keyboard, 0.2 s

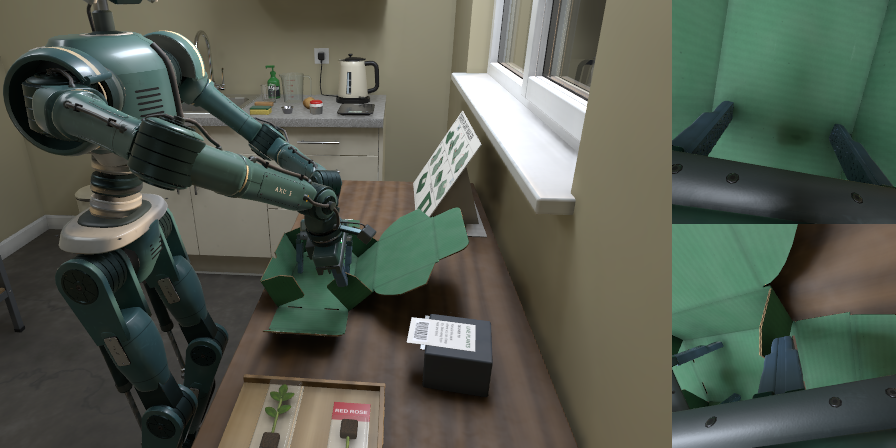R 2 531 897, 22 94 25, -12 28 -95, 0. L -40 601 1065, -4 95 -30, -99 0 13, 104. Base. Camera 618, -1 41 91, 100 2 0

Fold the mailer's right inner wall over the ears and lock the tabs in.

R> a8 r11 s38 i1 l1 L> d1 r12 w3 i1 z5
